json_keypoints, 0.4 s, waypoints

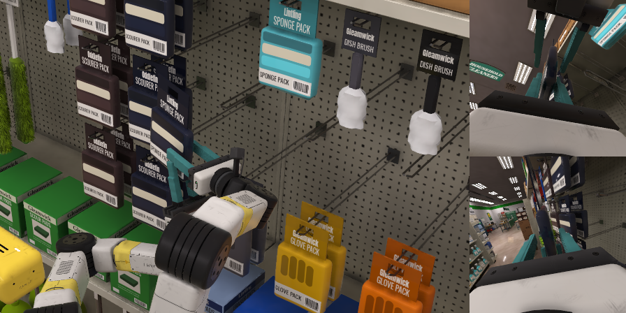R 485 189 1370, 14 99 3, 99 -14 0, 55. L 487 208 1326, 4 32 95, 99 -13 0, 28. Camera -566 -950 2274, 63 59 -51, 70 -72 3
{"right": {"points": [468.2, 70.4, 1366.2, 448.0, 194.4, 1370.0, 521.9, 184.0, 1370.0]}, "left": {"points": [482.3, 169.0, 1212.3, 511.2, 204.5, 1325.8, 463.3, 210.8, 1325.8]}}

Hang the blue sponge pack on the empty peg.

{"right": {"points": [461.2, 4.1, 1374.4, 428.5, 130.7, 1381.0, 531.8, 114.1, 1381.5]}, "left": {"points": [484.8, 167.0, 1224.2, 510.3, 203.4, 1337.8, 466.8, 208.7, 1337.4]}}
